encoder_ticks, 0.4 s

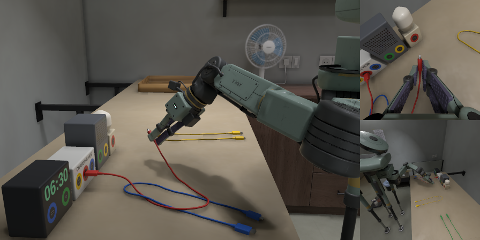R joints -73 95 75 139 111 68 -32, 694 -38 74, 67 -22 -71, -55 -79 -28, 10. Torso joints 562. Base. Camera 561 814 354, 8 -96 -26, -100 -8 0
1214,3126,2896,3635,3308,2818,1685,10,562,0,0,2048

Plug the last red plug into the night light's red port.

1423,3160,2916,3491,3289,2974,1310,0,562,0,0,2048
